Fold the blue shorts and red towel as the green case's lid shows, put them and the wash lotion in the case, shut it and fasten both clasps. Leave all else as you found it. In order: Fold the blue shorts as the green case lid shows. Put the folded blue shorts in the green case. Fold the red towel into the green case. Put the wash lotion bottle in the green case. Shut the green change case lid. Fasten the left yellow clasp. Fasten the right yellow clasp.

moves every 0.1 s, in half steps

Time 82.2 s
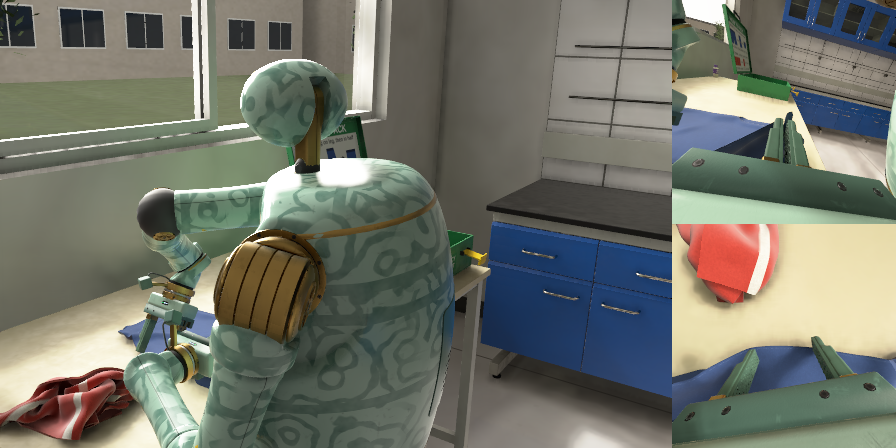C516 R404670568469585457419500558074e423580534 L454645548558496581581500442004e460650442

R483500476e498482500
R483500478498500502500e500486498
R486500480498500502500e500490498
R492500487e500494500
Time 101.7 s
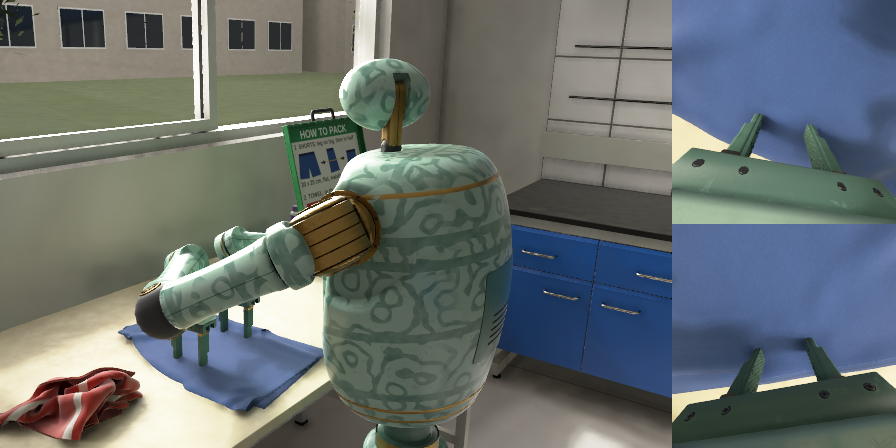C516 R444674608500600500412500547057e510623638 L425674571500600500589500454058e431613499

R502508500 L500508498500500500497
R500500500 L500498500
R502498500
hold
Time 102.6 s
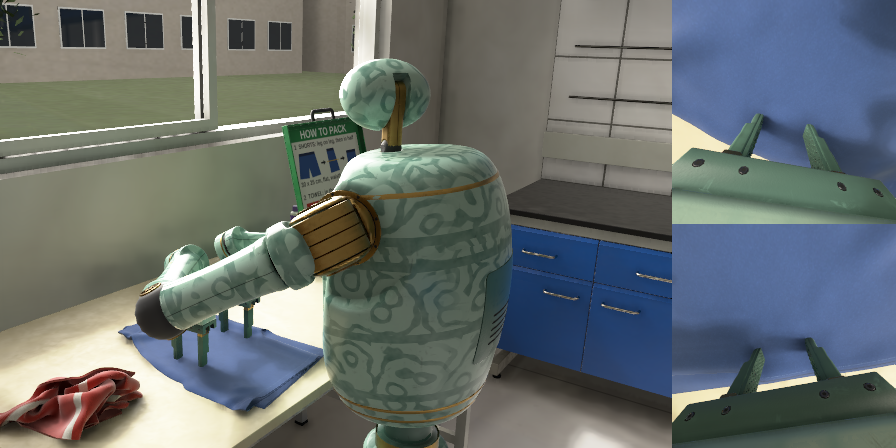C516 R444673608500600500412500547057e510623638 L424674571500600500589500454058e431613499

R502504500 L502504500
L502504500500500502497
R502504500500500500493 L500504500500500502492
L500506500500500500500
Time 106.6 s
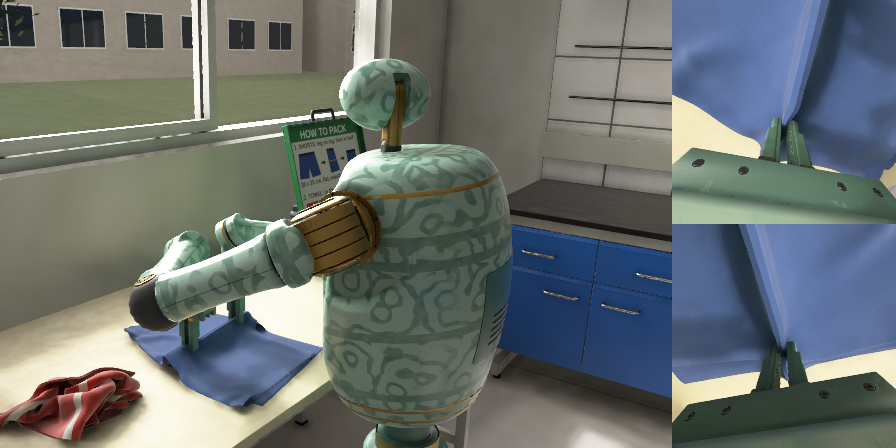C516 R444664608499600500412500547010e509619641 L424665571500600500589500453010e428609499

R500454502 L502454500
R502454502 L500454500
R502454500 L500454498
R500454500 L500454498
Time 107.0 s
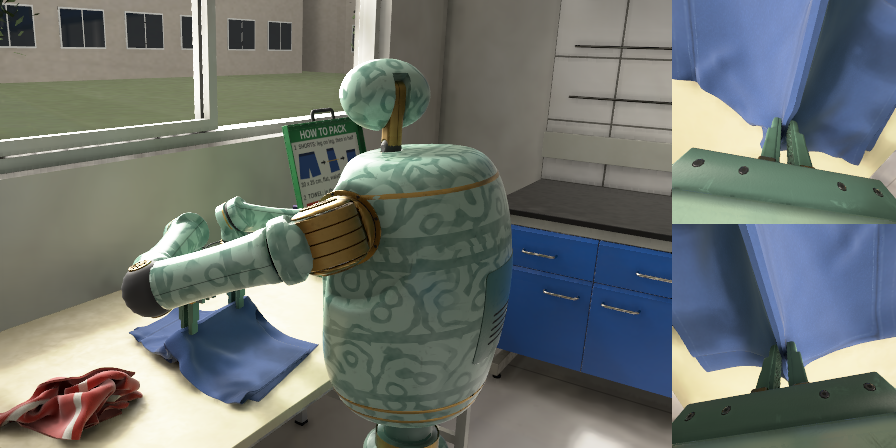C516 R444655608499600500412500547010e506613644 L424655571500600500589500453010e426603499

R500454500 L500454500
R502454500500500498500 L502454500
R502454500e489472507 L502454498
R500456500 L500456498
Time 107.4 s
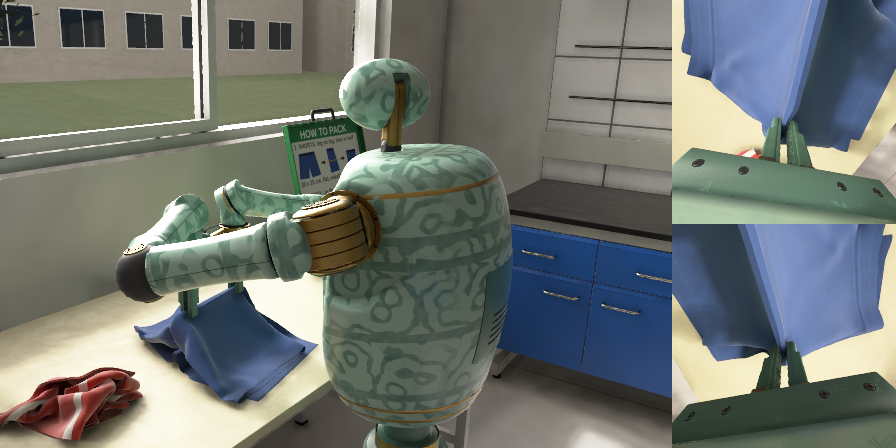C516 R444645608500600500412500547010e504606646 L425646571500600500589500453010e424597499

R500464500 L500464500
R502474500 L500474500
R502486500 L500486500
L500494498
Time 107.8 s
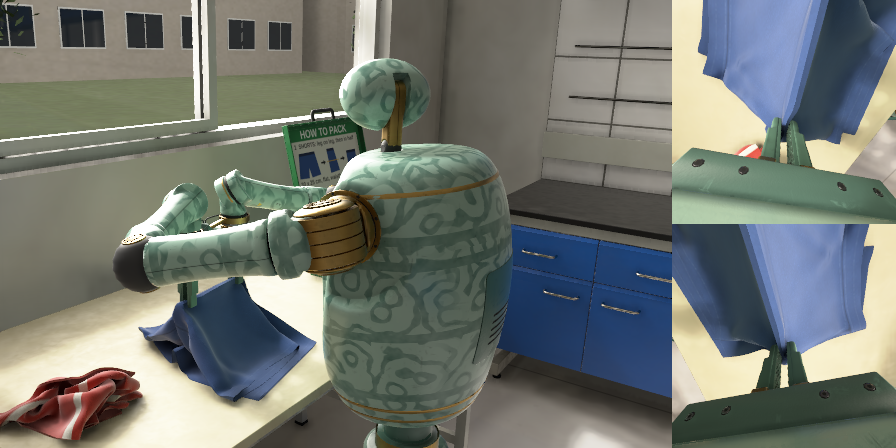C516 R444641608500600500412500547010e503602647 L424641571500600500588500453010e423593499

hold
hold
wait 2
R502492500e500484502 L502492500
R502482500e501462506 L502482498e502474500
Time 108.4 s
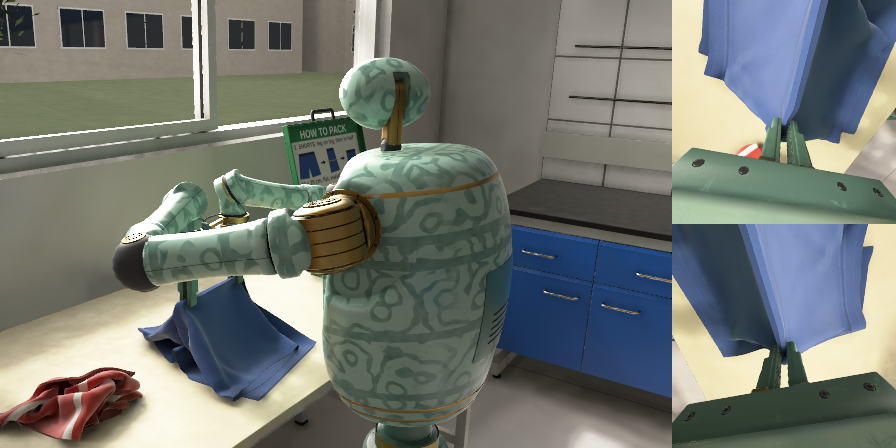C516 R444640608500600500412500547010e503601647 L424640571500600500588500453010e423592499

R502472500e501446506 L502472498e502456498
R502464498e504438502 L502464498e504448499
R502454498e504432500 L500456498e506442499
R502446500e504428500 L500448498500500502500e506436499
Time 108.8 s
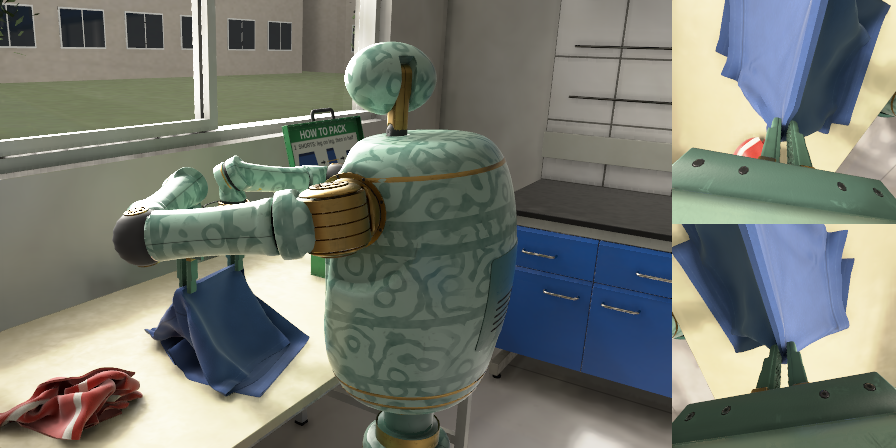C516 R444633608500600500412500547010e503588648 L424633571500600500588500453010e424581499

R502446500e504432500 L502446500e506438501
R500456500e504444497 L500454500e508448501
R500456500e505446495 L500456500e508452499
R500456500e505446495 L500458498e508452499
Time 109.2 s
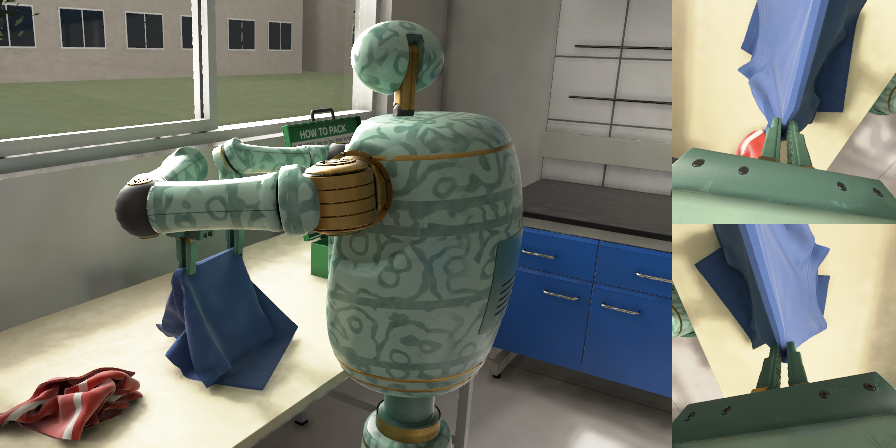C516 R444621608500600500412500547010e504575648 L424622571500600500589500454009e425569499

R502454500e504446497 L502456498e508450499
R502458500e504450497 L502458498e508454501
R502458500e504450497 L500456500e506452501
R502458500e502452496 L500458500e506454501
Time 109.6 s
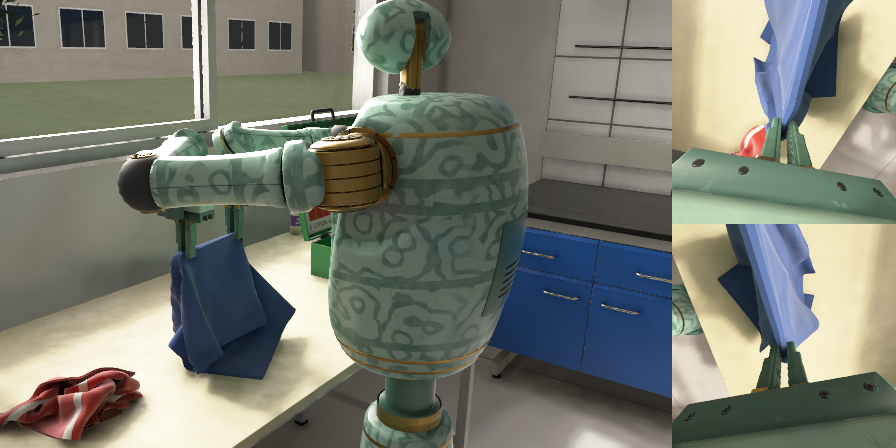C516 R444612608500600500412500547010e505564647 L424613571500600500588500453009e427559499

R502460500e502454496 L500460498e506458501
R500460500e502456496 L502462498e506460499
R500460500e502456496 L500462498e506458501
R502460500e502454496 L500460498e506456501
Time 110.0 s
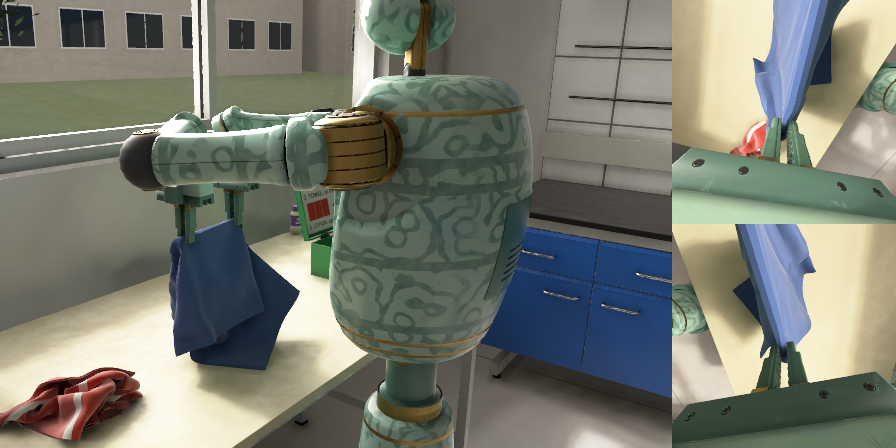C516 R444604608500600500412500547010e506554646 L424605571500600500589500453009e428550499

R502458500e502450496 L500458498e506454501
R502456498e502450496 L502458498e506454501
R500454498e502450496 L502456500e506454501
R500454500e502448496 L500454500e504452502
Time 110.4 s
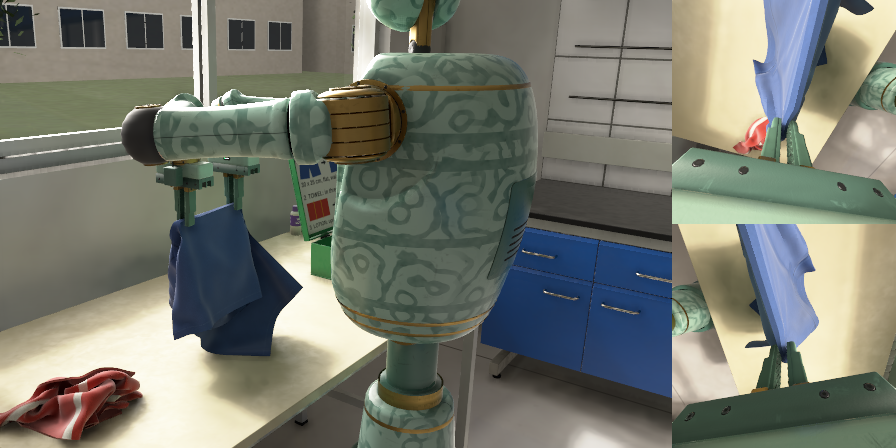C516 R444595608500600500411500547010e506544645 L424595571500600500589500453009e429540499

R502454500e502448498 L500454500e504452500
R502456500e502450498 L502456498e504454500
R502458500e500452498 L502458498e504454500
R500462500e500456496 L500464498e504458500
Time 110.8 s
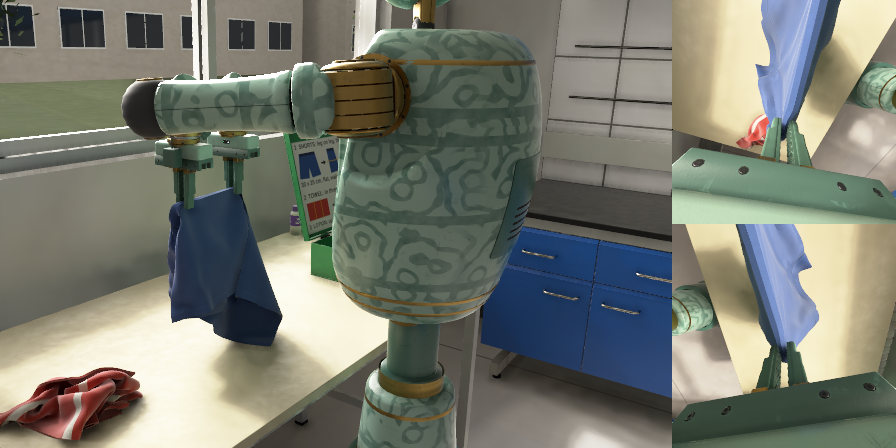C516 R444586608500600500411500547010e507533645 L424587571499600500588500453009e430530499

R502470500e500462496 L500472498e504466502
R502480500e500472498 L500482500e502476502
Re498484500 L500492500500500500500
hold
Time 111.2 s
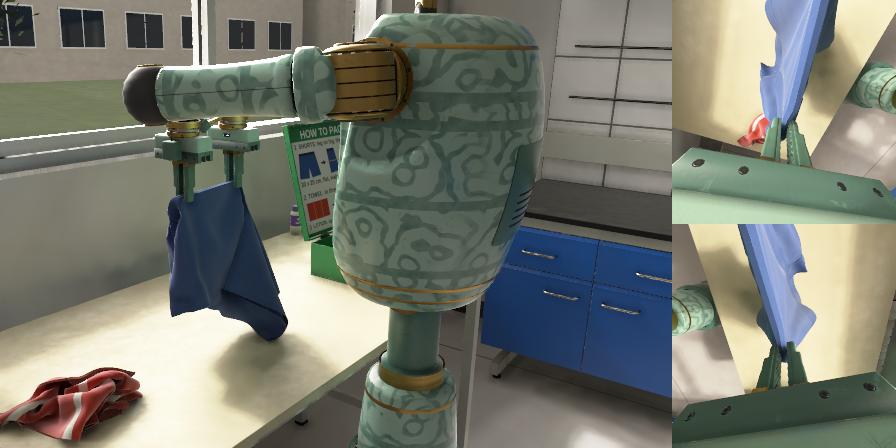C516 R444583608500600500412500547010e507527644 L424584571500600500589500453009e431525500

hold
hold
hold
hold
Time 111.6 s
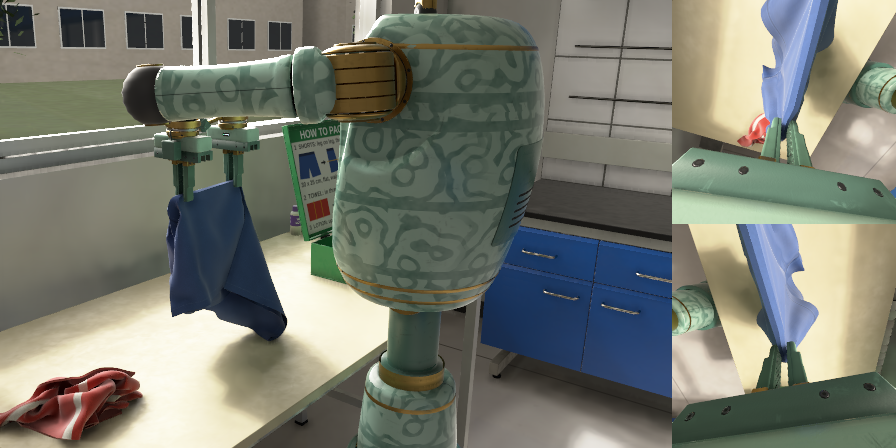C516 R444583608500600500412500547010e507527644 L424584571500600500589500453009e431525500

hold
hold
B500497500
L502498498 B500492499
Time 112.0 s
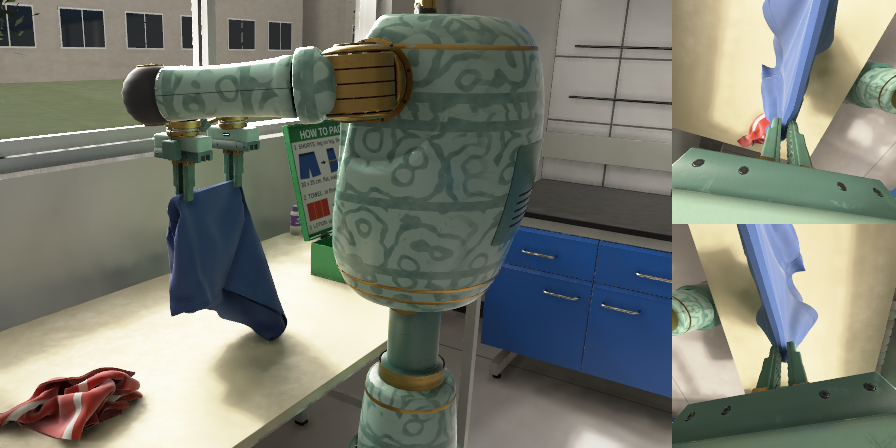C516 R444583608500600500412500547010e507527645 L424584572500600500589500453009e431525500

B499487498
B499482497
B499477497
B498473497
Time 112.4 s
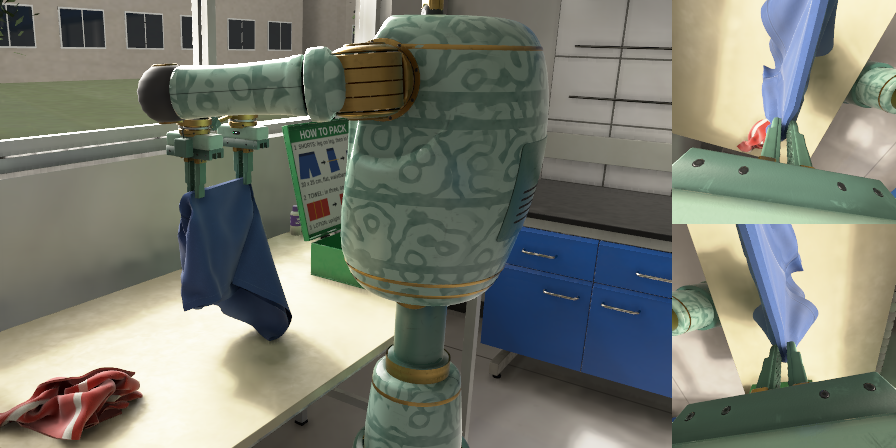C516 R449583617500600500412500547010e512527651 L429584580500600500588500453009e434525507

B498469496
B498465495
B498461495
B498457495
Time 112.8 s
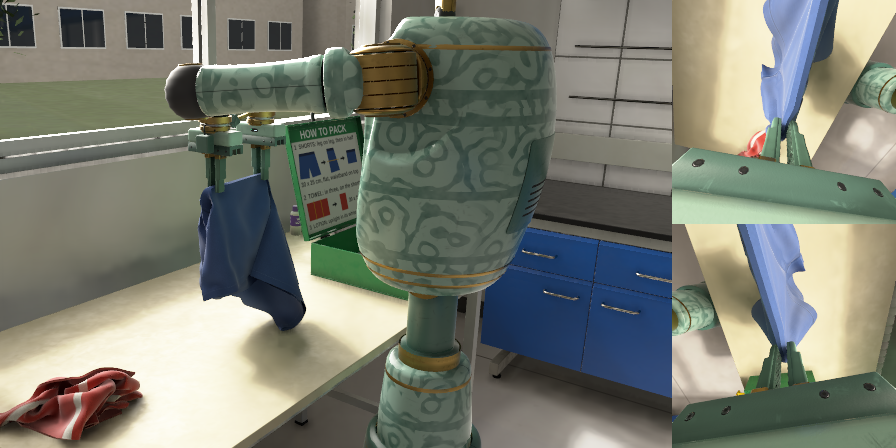C516 R458583631500600500413500549010e521527664 L438584595500600500587500451009e441525521

B497454494
B497451493
B497449493
B497447493
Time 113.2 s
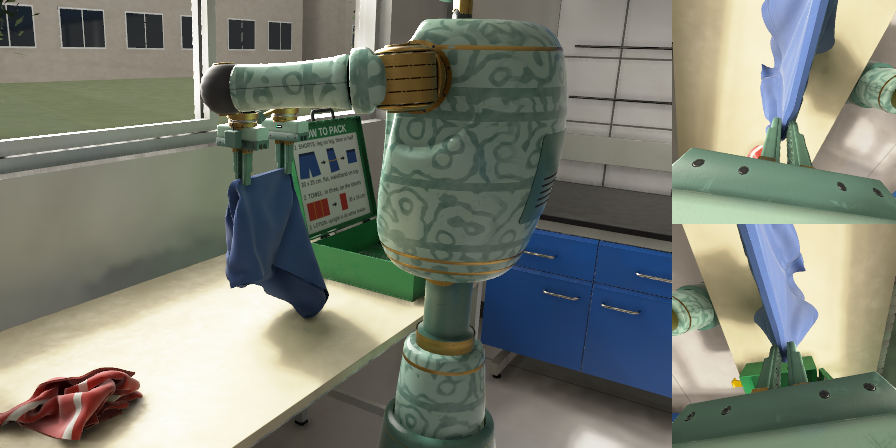C516 R471583651500600500414500550010e534527682 L450584615500600500586500450009e452525541

B497445493
B497444493
B497443493
B496442492
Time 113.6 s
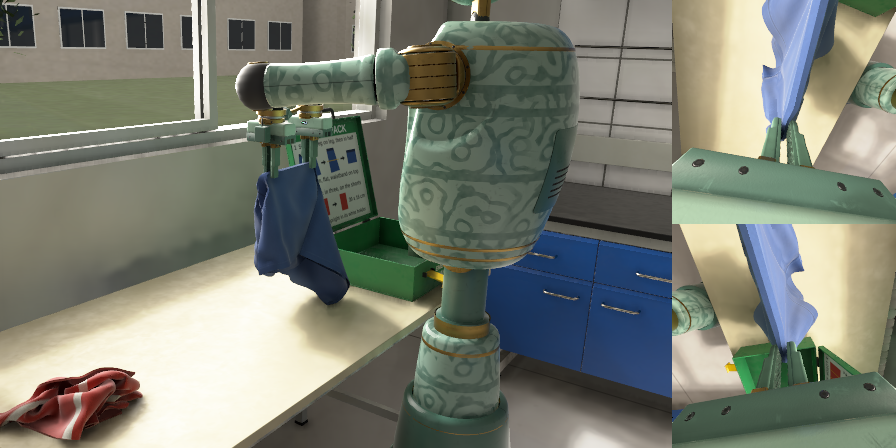C516 R486583673500600500415500552010e549527703 L464584638500600500585500448010e464525563

B496442492
B497442493
B497443493
B497445493
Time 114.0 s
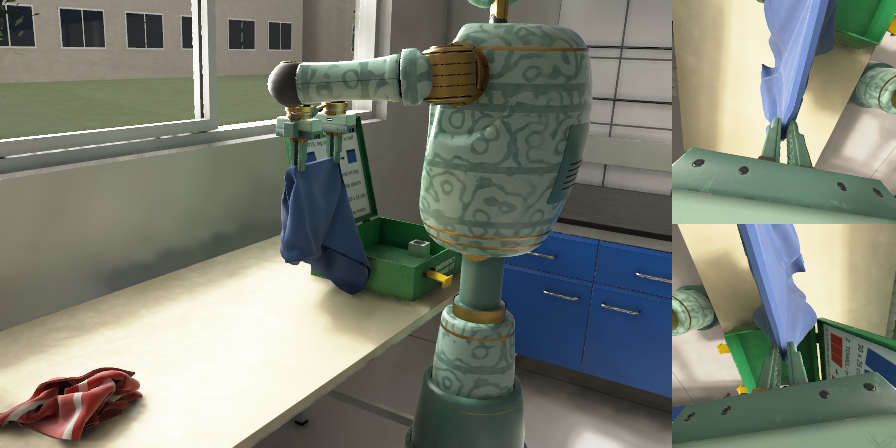C516 R500583693500600500416500554010e566527724 L478584658500600500584500446010e478525586

B497446493
B497448493
B497450493
B497453494
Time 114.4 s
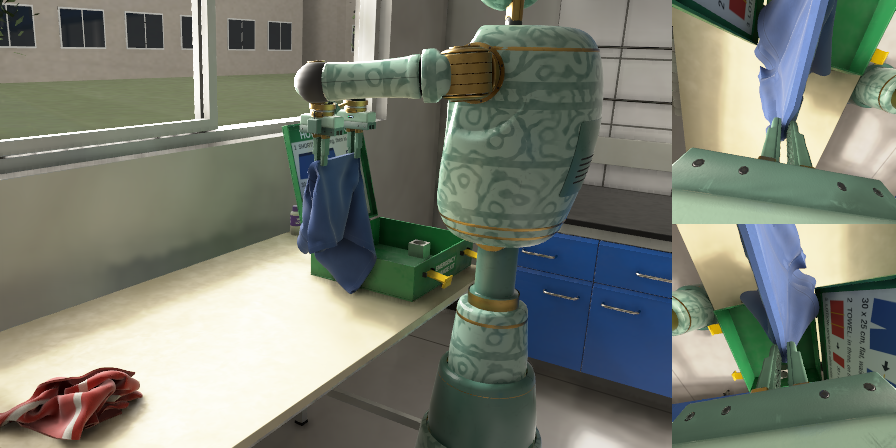C516 R516583715500600500417500556010e581527743 L493584681500600500583500444010e490525607

B497456494
B498459494
B498463495
B498467496
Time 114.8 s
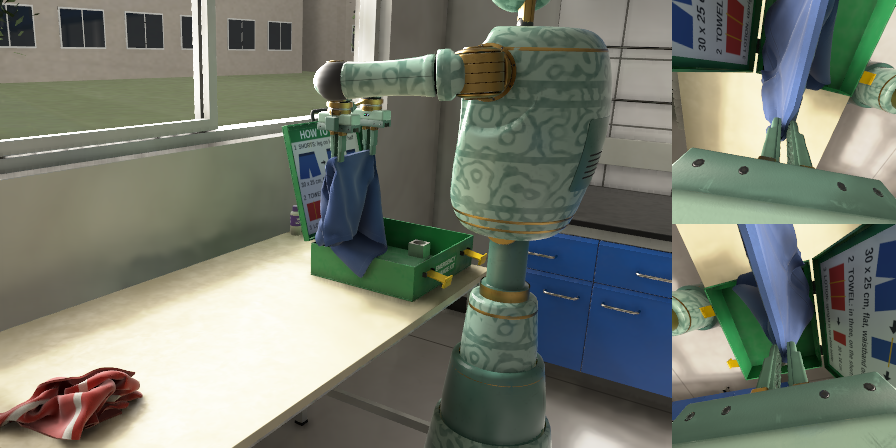C516 R528583730500600500418500557010e594527757 L504584696500600500582500443010e500525623

B498472497
B499476497
B499480497
B499485498
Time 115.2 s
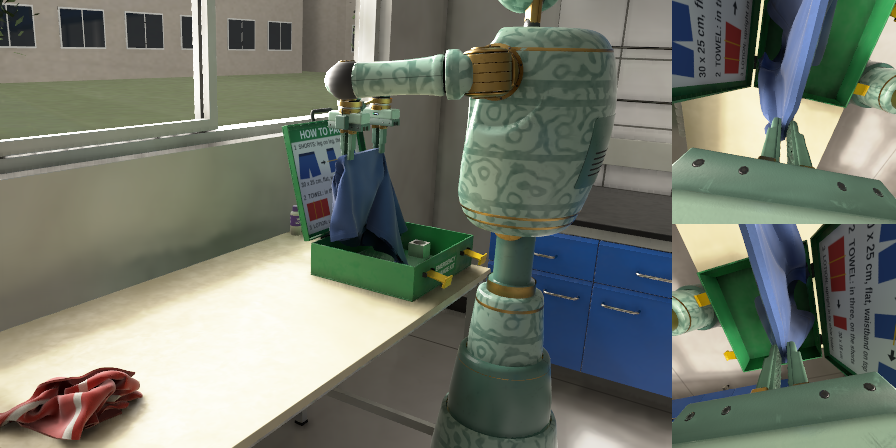C516 R535583739500600500418500558010e601527766 L511584705500600500582500442009e507525632

B500490499
hold
hold
hold
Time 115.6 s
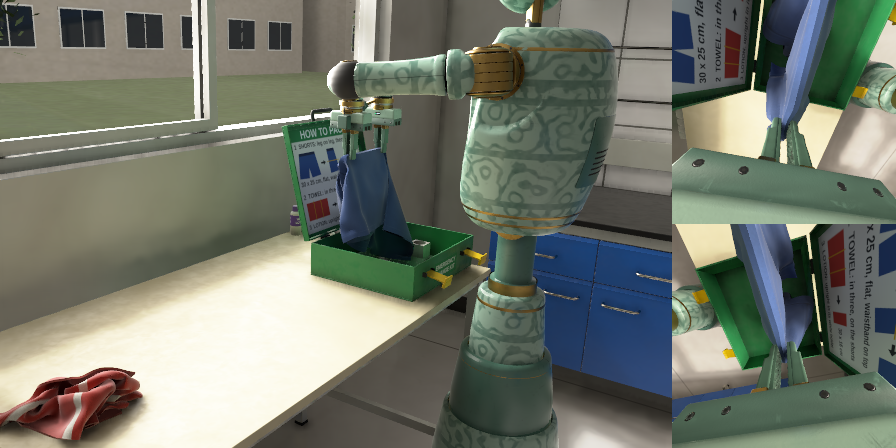C516 R536583740500600500418500558010e603527768 L512584706500600500582500442009e508525634

hold
hold
hold
hold
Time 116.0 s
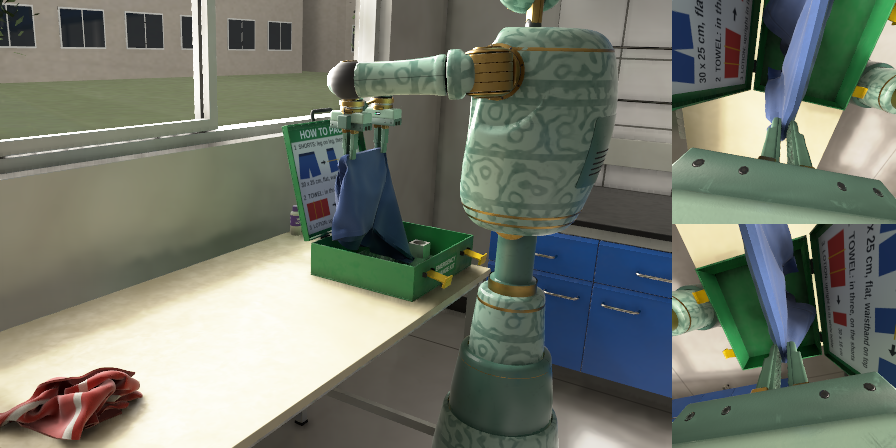C516 R536583740500600500418500558010e603527768 L512584706500600500582500442009e508525634

R500498498
hold
hold
hold
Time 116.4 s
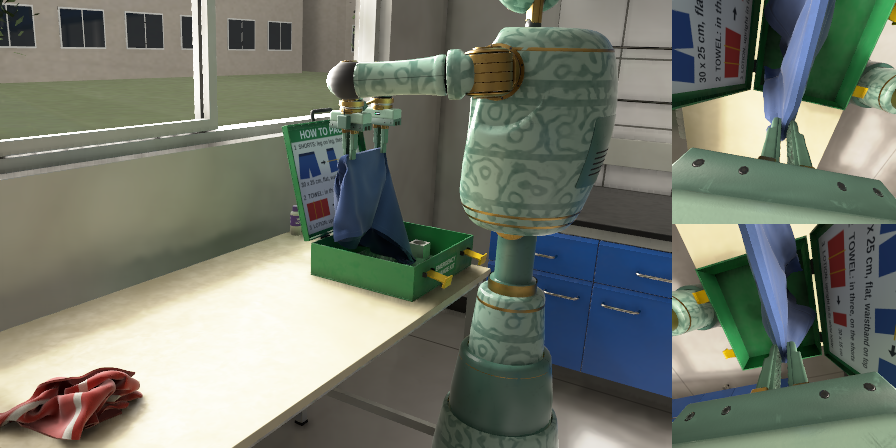C516 R536583740500600500418500558010e603527768 L512584706500600500582500442009e508525634

hold
hold
hold
hold
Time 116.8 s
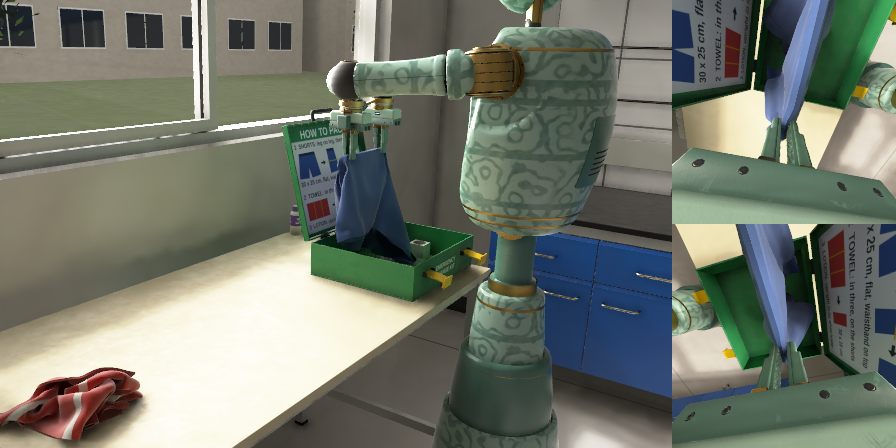C516 R535583740500600500418500558010e603527768 L511584706500600500582500442009e508525634

hold
hold
hold
hold
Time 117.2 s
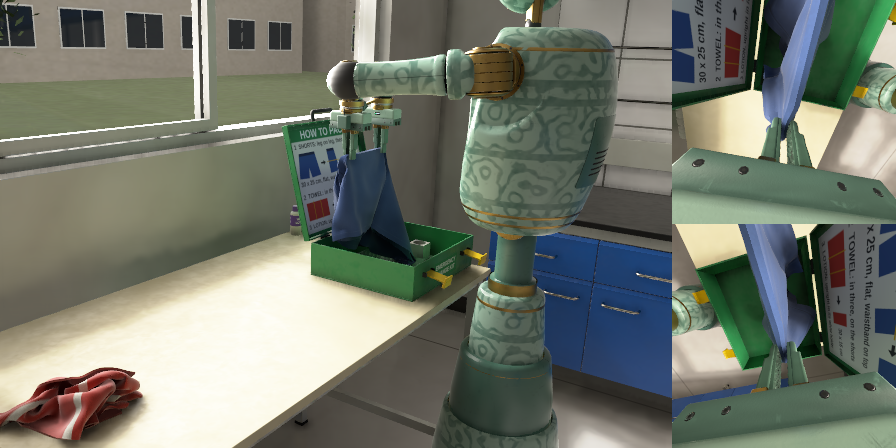C516 R536583740500600500418500558010e603527768 L512584706500600500582500442009e508525634

hold
hold
hold
hold
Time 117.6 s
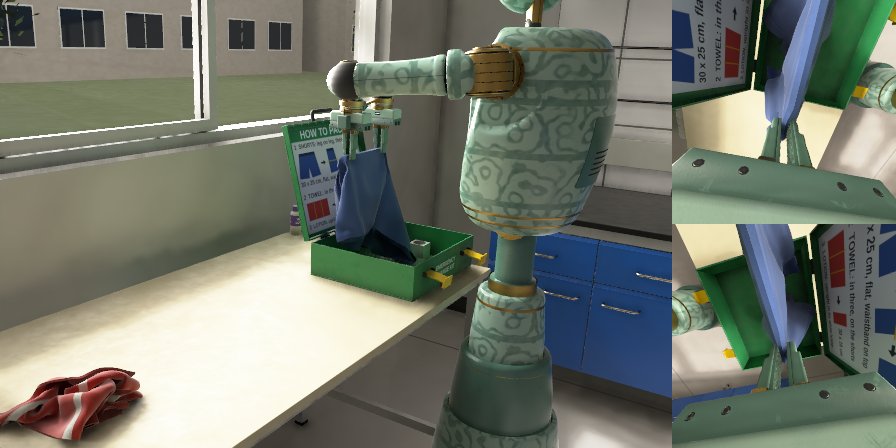C516 R536583740500600500418500558010e603527768 L512584706500600500582500442009e508525634

hold
hold
hold
hold
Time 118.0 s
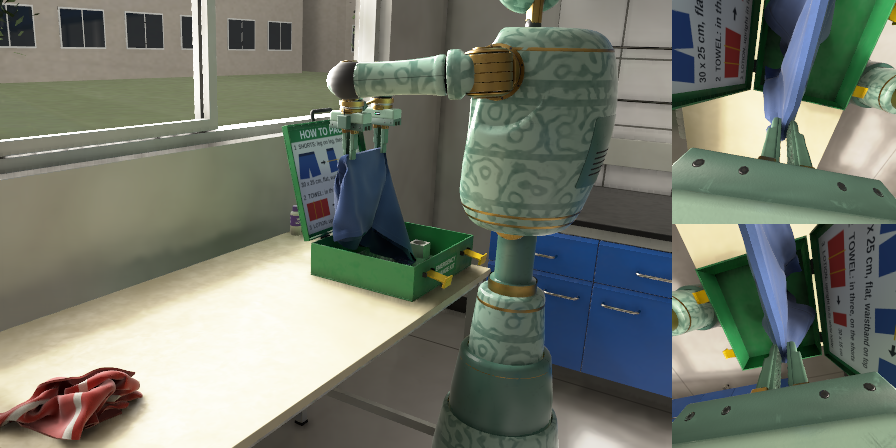C516 R536583740500600500418500558010e603527768 L512584706500600500582500442009e508525634

hold
hold
hold
hold
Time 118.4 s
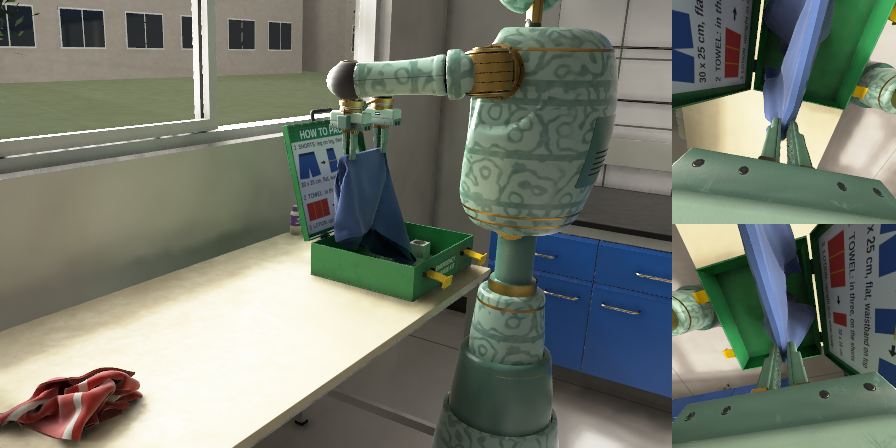C516 R536583740500600500418500558010e603527768 L512584706500600500582500442009e508525634

hold
hold
hold
hold
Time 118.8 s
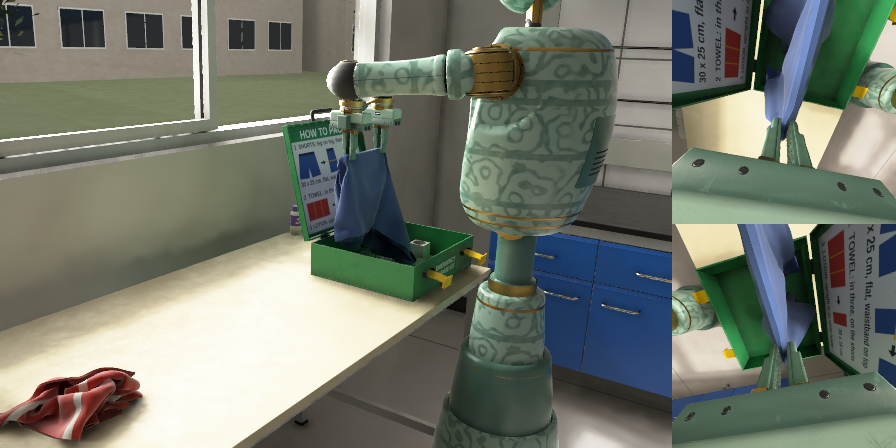C516 R536583740500600500418500558010e603527768 L512584706500600500582500442009e508525634

hold
hold
hold
hold
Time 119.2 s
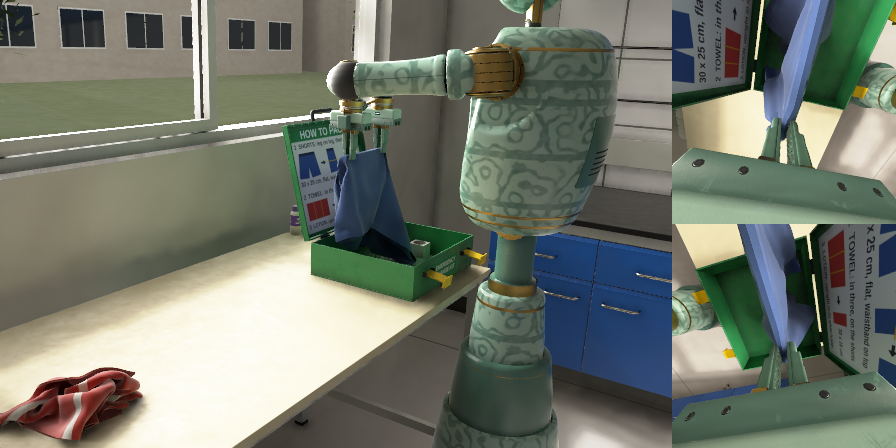C516 R536583740500600500418500558010e603527768 L512584706500600500582500442009e508525634

hold
R503498506 L503500506
R506500515 L506502515
R509502527 L507502525
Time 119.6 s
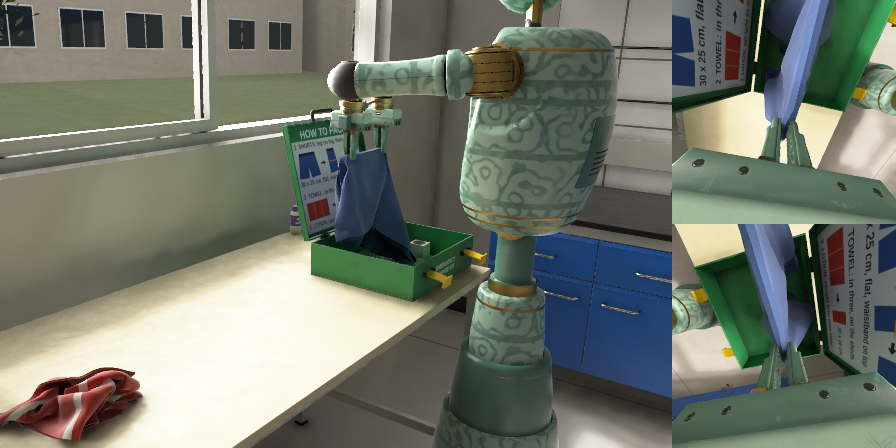C516 R536583742500600500418500558010e604527768 L512584708500600500582500442009e509525636

R510504533 L508502533
R510504537 L510504537
R510504537 L510504537
R510502535 L510502535
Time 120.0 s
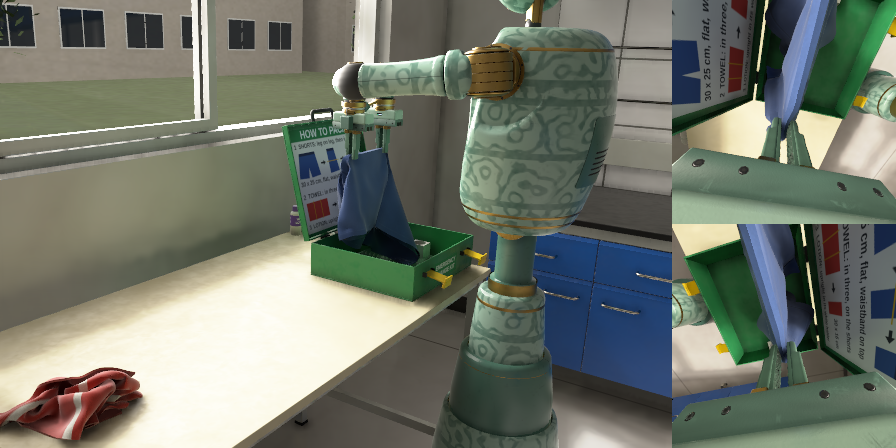C516 R538584749500600500418500558010e607528771 L514585715500600499582500442009e512526644

R510504535 L510502535
R510506533 L510506533
R510510531500502500500 L508510531
R507512525 L507512525502502500500
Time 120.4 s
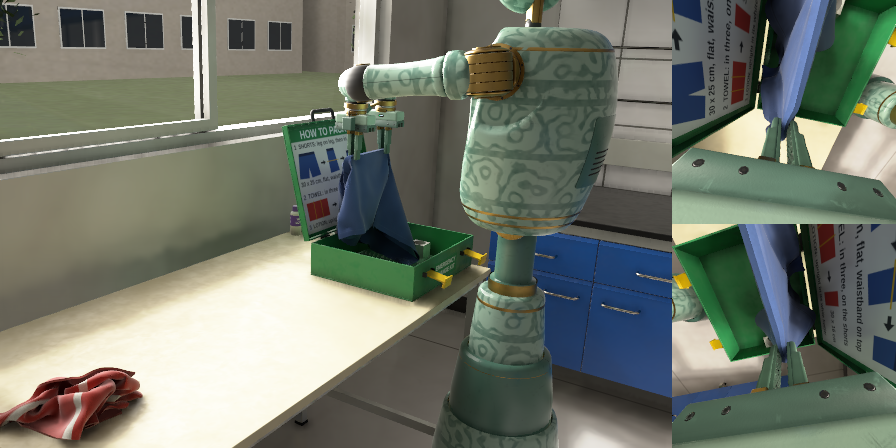C516 R540587757500600499419500558010e611530773 L516587724500600499582500442009e517527651

R506516521 L506516521
R504522515502500500500 L502522514
R503528510 L503528510
R501530506 L501532506
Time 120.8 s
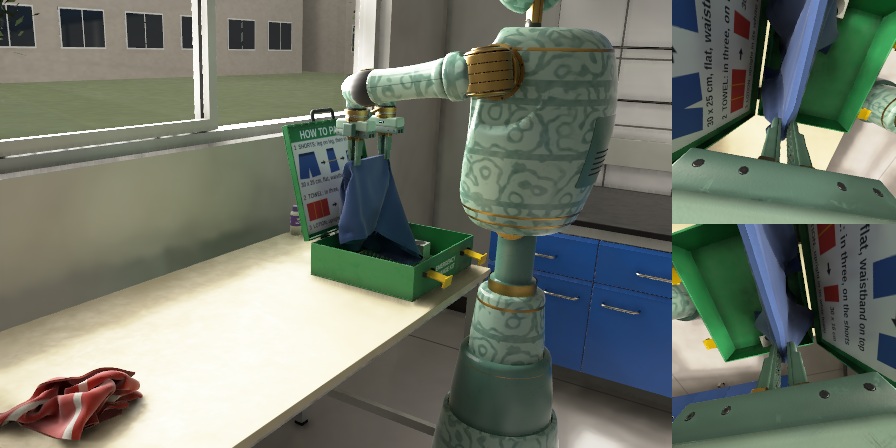C516 R540591760500600500419500558010e612532773 L516591727500600500581500442009e520530655

R500532502 L500534502
R500536500 L498536500
R500536500 L500536500
R500536500 L498536500
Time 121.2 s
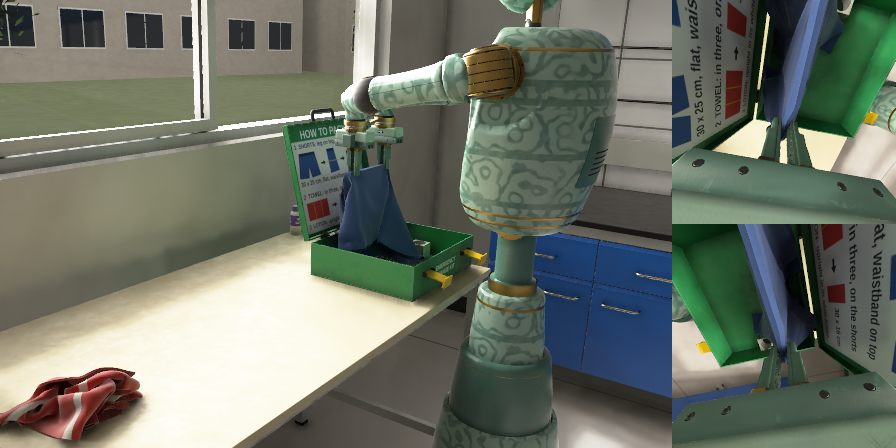C516 R540600761500600500419500558010e612537771 L516600727500600500581500442009e522535656

R500536500 L500536498
R502536496 L502534496
R504534497 L504534497
R509532493 L509532495
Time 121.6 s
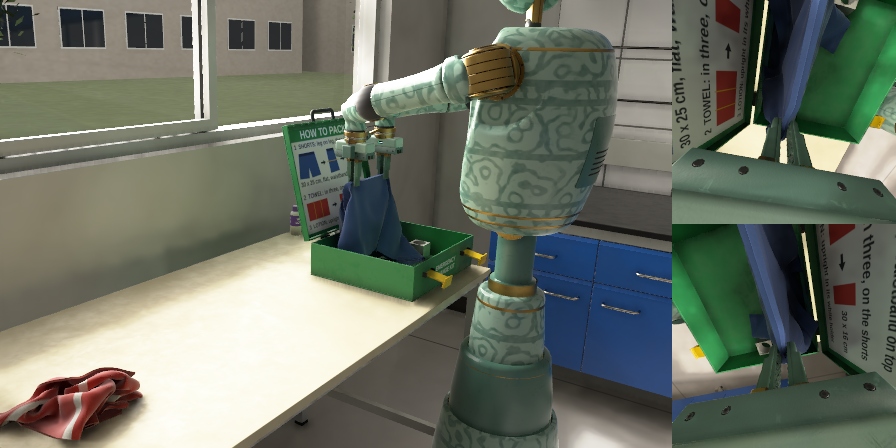C516 R540608760500600500419500558010e611541770 L516608727500600500581500442009e524539656

R513530492 L511532491
R515530490 L514532488
R518530488 L516530488
R520530486 L518530486
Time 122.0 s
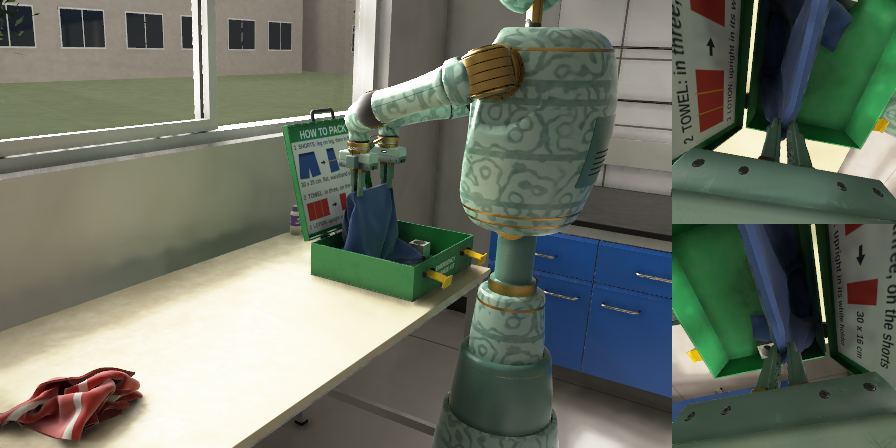C516 R543614758500600500419500558010e614545770 L519614725500600500581500442009e524543655

R520528486 L520528486
R520528486 L520528484
R520530484 L520528484
R520530484 L520528484
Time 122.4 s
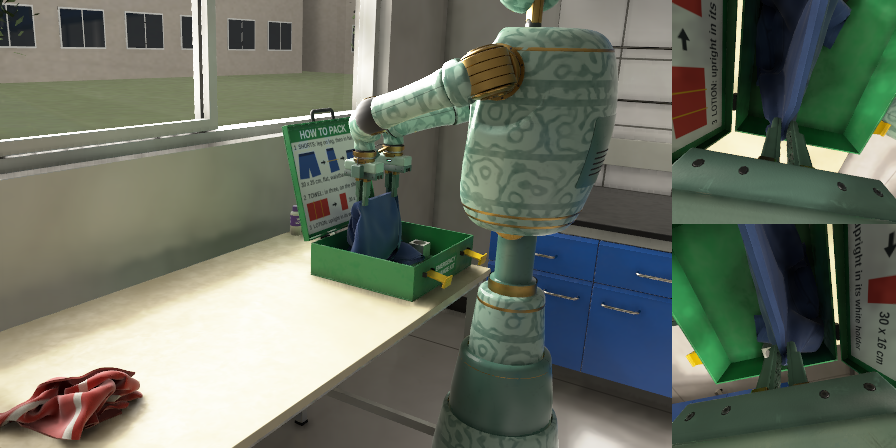C516 R548621755500600500419500558010e616548770 L523622722500600500581500442009e524547652

R522528485 L520528484
R522526487 L520528484
R522528485 L522528485
R520528484 L520528484e501510494
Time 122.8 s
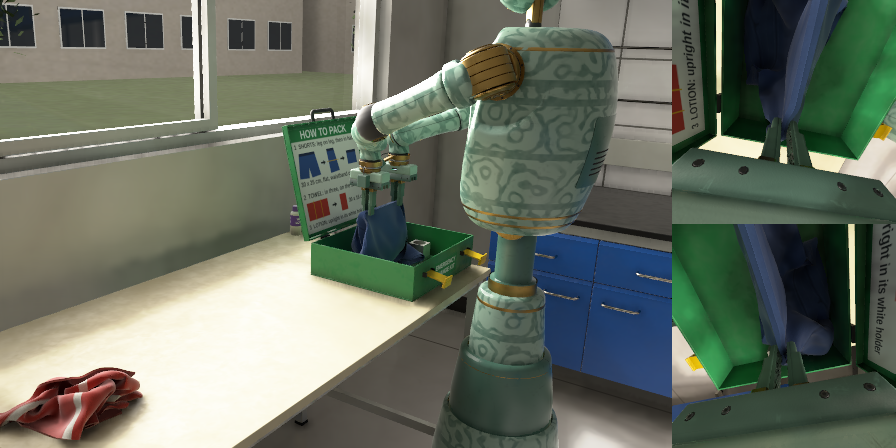C516 R551627752500600500419500558010e619552769 L527627719500600500581500442009e525551650

R522528485 L520526484
R522526487 L522526485
R522526485 L522528485
R522528485 L522528485
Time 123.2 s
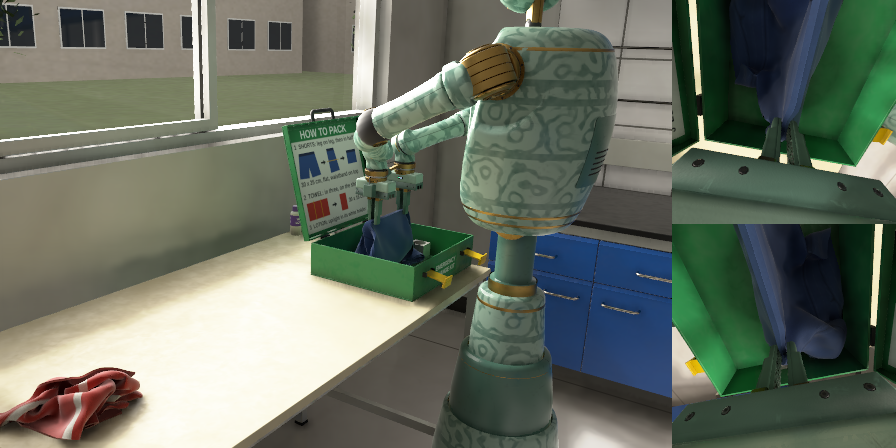C516 R556634749500600500419500558010e622555769 L532634715500600500581500442009e525553648

R522528485 L520526484
R522526483 L522528483
R520524484 L520526484
R518522488 L516520486
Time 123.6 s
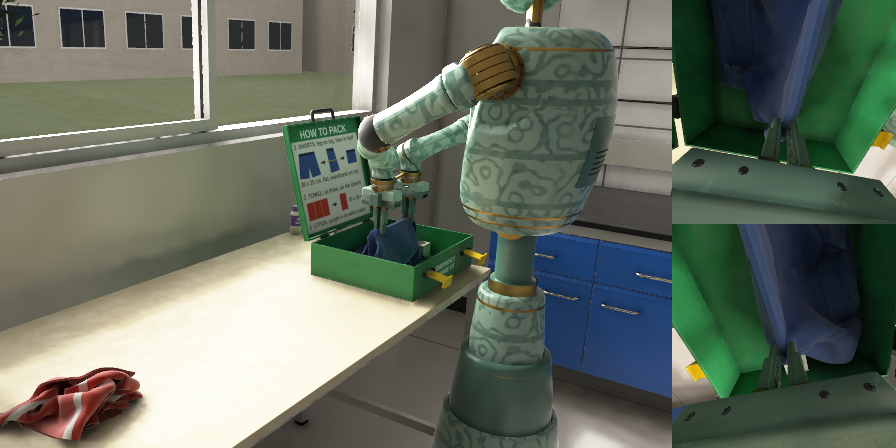C516 R560639746500600500419500558010e624558768 L536639712500600500581500442009e526557646

R513516492 L511514489
L507508495
R502502498
hold
hold
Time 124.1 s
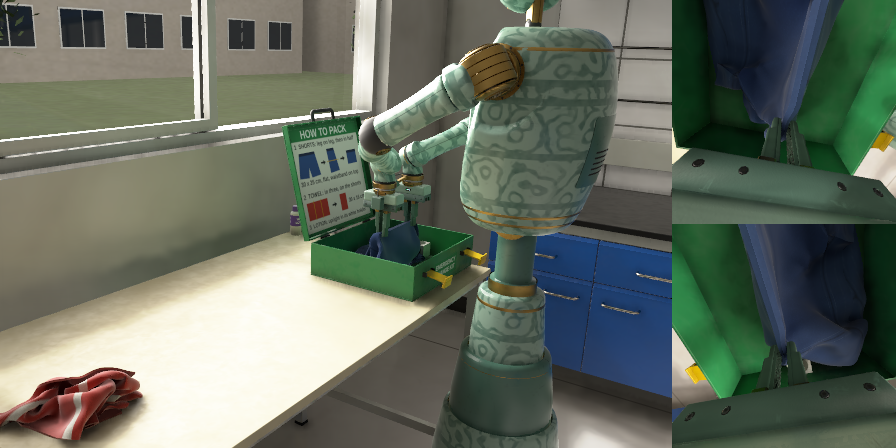C516 R562641745500600500419500558010e625559768 L538641711500600500581500442009e527558646

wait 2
R504504497 L504504497
R509510495 L509510493
R513516492 L513516490
R516518488 L516520488
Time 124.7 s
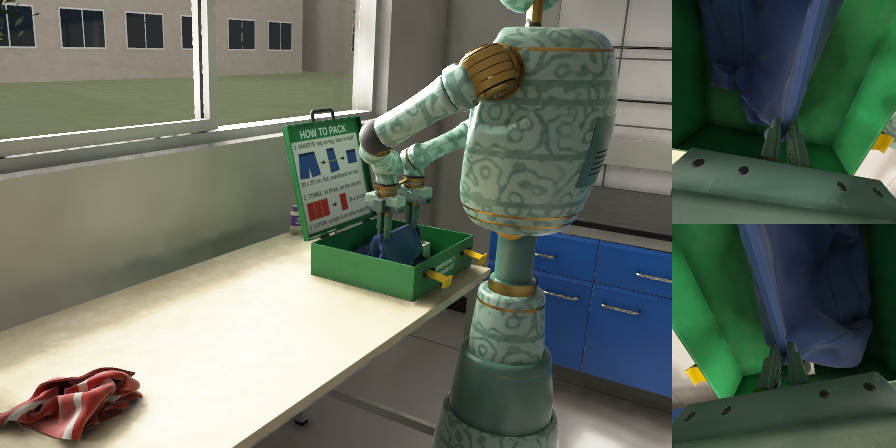C516 R563643744500600500419500558010e626560767 L539643710500600500581500442009e527559645

R518522486 L516522486
R520522486 L518522488
R518522488 L518522486
R518522488 L518522486
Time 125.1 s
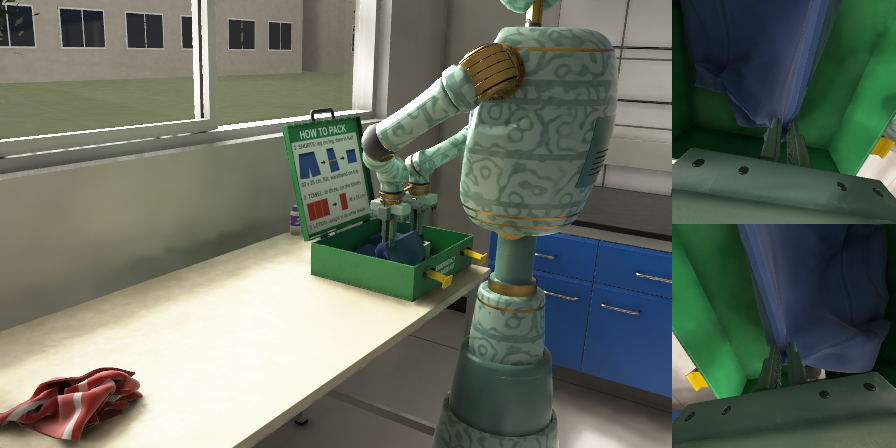C516 R567647741500600500419500558010e628562766 L543648708500600500581500442009e529562644

R518522486 L518522486
R518522486 L518524488
R518524488 L516524488
R518524488 L516522488
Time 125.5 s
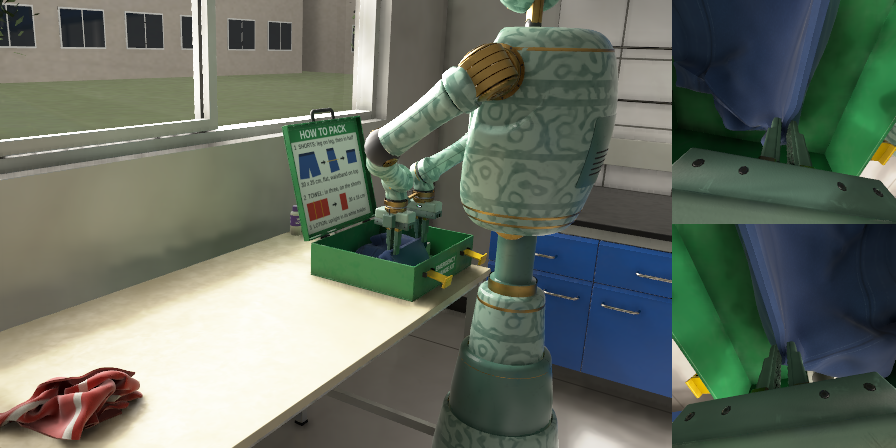C516 R571653738500600500419500558010e630565765 L546654705500600500581500442009e530565643

R518522488 L518522486
R518522488 L516524488
R516524488 L516524488
R516526488 L516524488
